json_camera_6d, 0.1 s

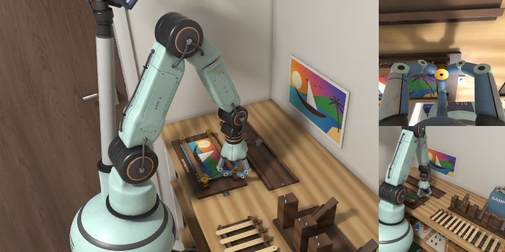R 165 171 1340, 10 84 54, -26 54 -80, 20, tips 0 -19 132, 15 10 132, -15 9 132. Base. Camera 1691, -10 -84 -54
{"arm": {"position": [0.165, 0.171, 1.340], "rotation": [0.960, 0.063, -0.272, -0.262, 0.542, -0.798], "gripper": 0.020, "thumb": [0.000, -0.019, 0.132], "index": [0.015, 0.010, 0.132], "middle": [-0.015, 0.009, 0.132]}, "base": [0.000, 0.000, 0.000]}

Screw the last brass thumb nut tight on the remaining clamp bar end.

{"arm": {"position": [0.165, 0.170, 1.341], "rotation": [0.748, 0.295, -0.595, -0.657, 0.460, -0.597], "gripper": 0.007, "thumb": [0.000, -0.020, 0.132], "index": [0.016, 0.010, 0.132], "middle": [-0.016, 0.009, 0.132]}, "base": [0.000, 0.000, 0.000]}
